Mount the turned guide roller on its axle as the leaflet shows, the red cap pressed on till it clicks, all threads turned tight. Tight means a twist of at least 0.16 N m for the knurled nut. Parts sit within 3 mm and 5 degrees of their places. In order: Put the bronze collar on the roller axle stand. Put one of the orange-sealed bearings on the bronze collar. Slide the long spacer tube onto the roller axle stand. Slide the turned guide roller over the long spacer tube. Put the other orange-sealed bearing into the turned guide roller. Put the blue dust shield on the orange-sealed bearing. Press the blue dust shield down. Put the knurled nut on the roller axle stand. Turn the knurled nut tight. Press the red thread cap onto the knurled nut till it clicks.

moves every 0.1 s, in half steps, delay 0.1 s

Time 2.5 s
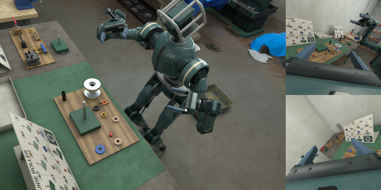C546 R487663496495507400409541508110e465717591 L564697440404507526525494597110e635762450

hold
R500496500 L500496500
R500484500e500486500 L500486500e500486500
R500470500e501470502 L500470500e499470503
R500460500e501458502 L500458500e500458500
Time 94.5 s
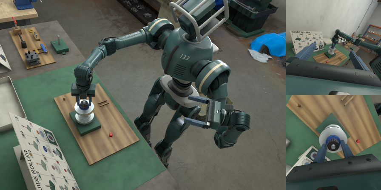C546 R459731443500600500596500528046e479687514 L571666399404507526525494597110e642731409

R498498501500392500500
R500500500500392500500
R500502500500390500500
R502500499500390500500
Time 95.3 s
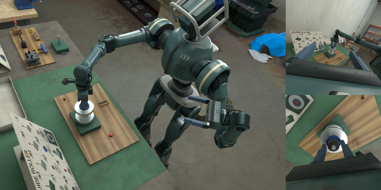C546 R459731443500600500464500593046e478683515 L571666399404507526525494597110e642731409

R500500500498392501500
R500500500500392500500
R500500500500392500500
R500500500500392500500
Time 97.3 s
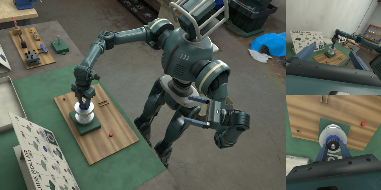C546 R459731443500600500589500455036e477678516 L571666399404507526525494597110e642731409

R500500500500588500500
R500500500500604500500e501510502
R500500500500608500500
R500500500500608500500
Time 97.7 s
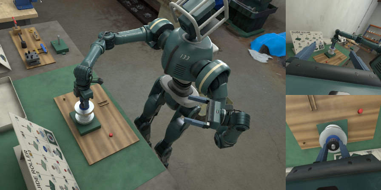C546 R459731443500600500545500411035e478679516 L570666399404507526525494597110e642731409

R500500500500610500500
R500500500500610500500
R502500499500608500500
R501500497500608500500
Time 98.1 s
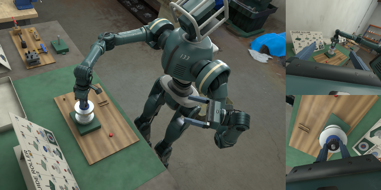C546 R459731443500600500464500407035e478680516 L571666399404507526525494597110e642731409

R501500497500608500500
R501500497500610500500
R499500498500610500500
R499500498500608500500
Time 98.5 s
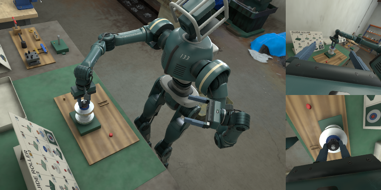C546 R459731443500600500407500463035e478681515 L571666399404507526525494597110e642731409

R499500498500608500500
R499500498500610500500
R499500498498610501500
R499500498498608501500e502514499
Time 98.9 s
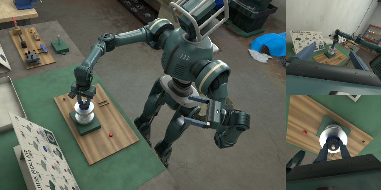C546 R459731443500600500410500543035e478682515 L571666399404507526525494597110e642731409

R499500498500608500500
R499500498500610500500
R499500498500610500500
R499500498500610500500
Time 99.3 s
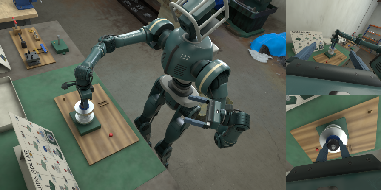C546 R459731443500600500470500596035e478684515 L571666399404507526525494597110e642731409

R497500499498610501500
R497500499500608500500
R497500499500608500500
R497500499500610500500
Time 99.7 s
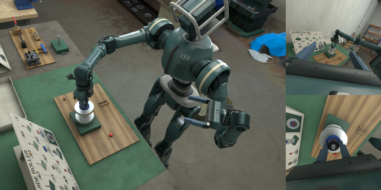C546 R459731443500600500551500586035e479686515 L571666399404507526525494597110e642731409

R498500501500608500500
R498500501500608500500
R498500501500602500500
R498500501500564500500
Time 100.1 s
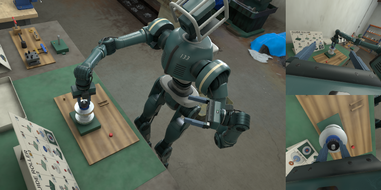C546 R459731443500600500598500522035e479687514 L571666399404507526525494597110e642731409

hold
hold
R500500500500500500500
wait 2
R500500500500500500511
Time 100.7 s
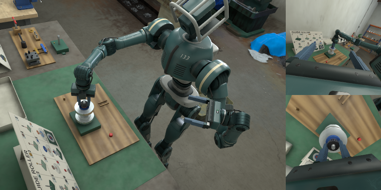C546 R459731443500600500600500504035e479688514 L571666399404507526525494597110e642731409

R500500500500490500500
R500500500500452500500
R500500500500414500500
R500500500500396500500
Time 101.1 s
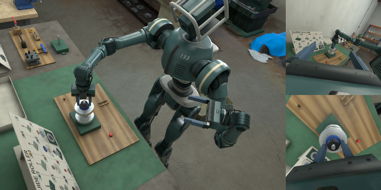C546 R459731443500600500596500528046e479687514 L571666399404507526525494597110e642731409

R500500500500392500500
R500498500500392500500
R500500500501390502500
R500500500500392500500
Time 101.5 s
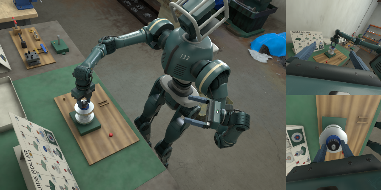C546 R459731443500600500545500590046e479685515 L571666399404507526525494597110e642731409

R500500500500394500500
R500498500498392501500
R500500500500390500500
R500500500500392500500
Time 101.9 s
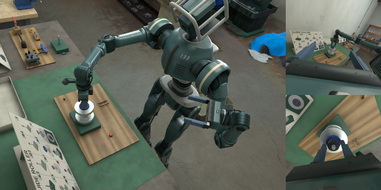C546 R459731443500600500464500593046e478683515 L571666399404507526525494597110e642731409

R499500498500392500500
R500500500500392500500
R500500500500394500500
R500500500500392500500
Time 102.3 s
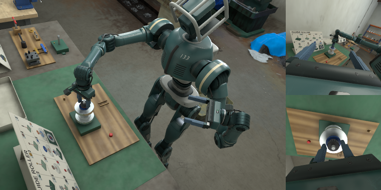C546 R459731443500600500407500538046e478682515 L571666399404507526525494597110e642731409

R500500500500392500500
R500500500500390500500
R500500500500390500500
R500500500500392500500
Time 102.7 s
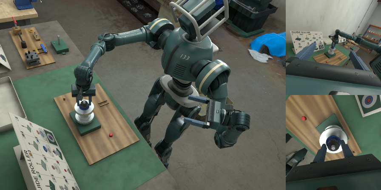C546 R459731443500600500410500457046e478680515 L571666399404507526525494597110e642731409

R500498500500392500500
R500498500500392500500
R500500500500392500500
R500502500500392500500
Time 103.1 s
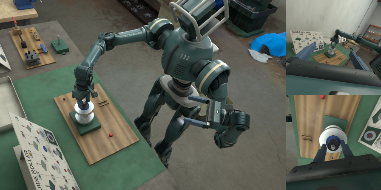C546 R459731443500600500470500405046e478679516 L571666399404507526525494597110e642731409

R500500500500392500500
R500500500500392500500
R500500500500392500500
R498500501501392502500
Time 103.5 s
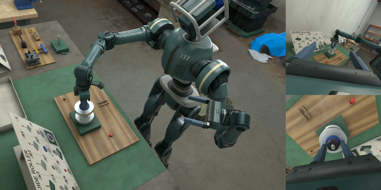C546 R459731443500600500549500413046e477679516 L571666399404507526525494597110e642731409

R498500501501400502478
R500500500500436500500
R500500500500484500500
R500500500500542500500
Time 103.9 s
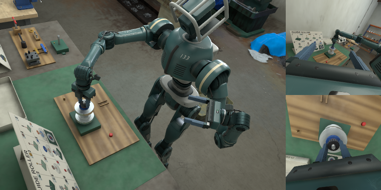C546 R459731443500600500589500455035e477678516 L571666399404507526525494597110e642731409

R500500500500586500500
R500500500500604500500e502512499
R500500500500608500500
R500500500499608498500
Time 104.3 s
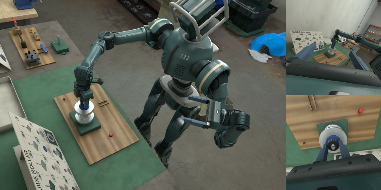C546 R459731443500600500545500411035e478680516 L570666399404507526525494597110e642731409

R500500500499610498500
R500500500500610500500
R502500499500608500500
R501500497500608500500
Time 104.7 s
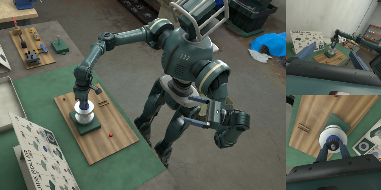C546 R459731443500600500464500407035e478680515 L571666399404507526525494597110e642731409

R501500497500608500500
R499500498500608500500
R499500498500610500500
R499500498500608500500
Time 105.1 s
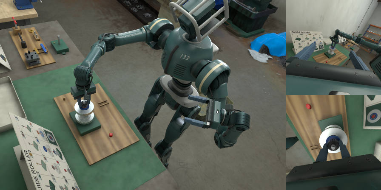C546 R459731443500600500407500463035e478681515 L571666399404507526525494597110e642731409

R499500498500610500500
R499500498498610501500
R499500498498608501500
R499500498500608500500
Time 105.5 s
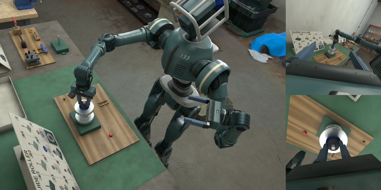C546 R459731443500600500410500544035e478682515 L571666399404507526525494597110e642731409

R499500498500608500500
R499500498500608500500
R499500498500608500500
R499500498500610500500
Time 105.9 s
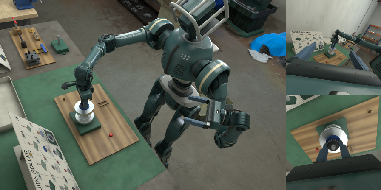C546 R459731443500600500470500595035e478684515 L571666399404507526525494597110e642731409

R499500498500610500500
R497500499500608500500e503514498
R497500499500608500500
R497500499500608500500
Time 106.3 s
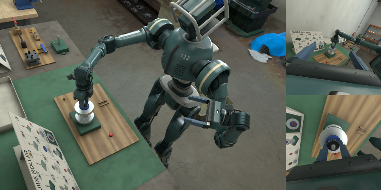C546 R459731443500600500550500586035e479686515 L571666399404507526525494597110e642731408

R498500501500610500500
R498500501500610500500
R498500501500600500500
R500500500500562500500
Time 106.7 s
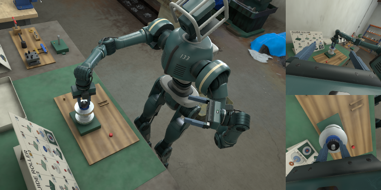C546 R459731443500600500598500521035e479688514 L571666399404507526525494597110e642731408

R500500500500522500500
hold
hold
R500500500500498500511
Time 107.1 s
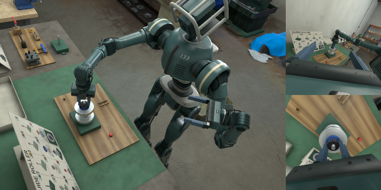C546 R459731443500600500600500503035e479688514 L571666399404507526525494597110e642731408

R500500500500490500500
R500500500500452500500
R500500500500412500500
R500500500500396500500
